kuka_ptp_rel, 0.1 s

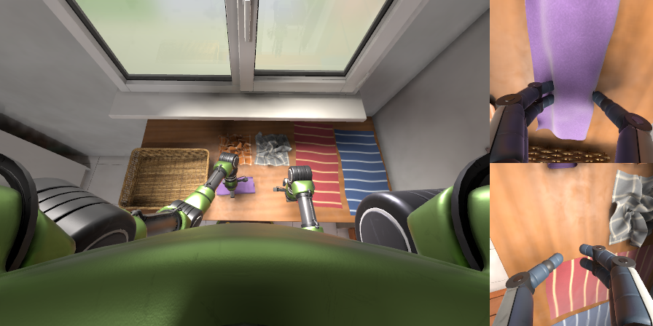R joints -3 -24 108 1 -106 3, 298 -211 122, 30 0 -95, 95 -1 30, 24, tips 0 -21 146, 12 20 147, -12 20 147. L joints -25 3 64 18 -102 26, 331 68 22, 0 0 -100, -100 -6 0, 54, tips 0 40 145, 12 -31 146, -12 -31 147. Torso joints 798. Base. Head 0 69. Camera 88 -1 1027, 36 0 -93, 0 -100 0

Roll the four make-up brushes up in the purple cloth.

R: GRIP(24.4)
L: PTP_REL {A1 0.10, A2 0.00, A3 0.08, A4 -0.05, A5 -0.11, A6 -0.06}
L: GRIP(39.0)
